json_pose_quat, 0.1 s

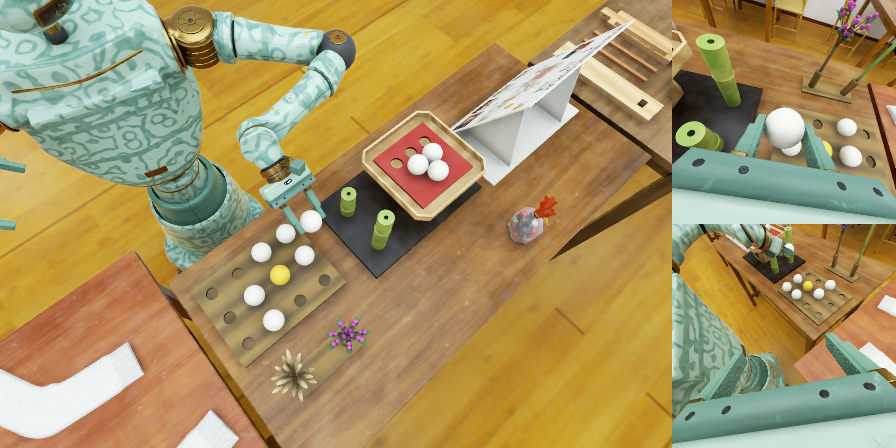R 311 -181 329, 20 71 -67, 97 -25 2, 110. L 518 310 158, 75 19 -64, 26 -97 1, 49. Base. Camera 847 219 945, -35 16 -92, 43 90 0
{"right": {"position": [0.311, -0.181, 0.329], "rotation": [0.239, -0.721, -0.563, -0.325], "gripper": 0.110}, "left": {"position": [0.518, 0.310, 0.158], "rotation": [0.050, -0.897, -0.121, -0.422], "gripper": 0.049}, "base": [0.000, 0.000, 0.000]}

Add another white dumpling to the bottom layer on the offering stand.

{"right": {"rotation": [0.238, -0.722, -0.563, -0.325]}, "left": {"position": [0.502, 0.360, 0.165], "rotation": [0.051, -0.897, -0.121, -0.422], "gripper": 0.045}}
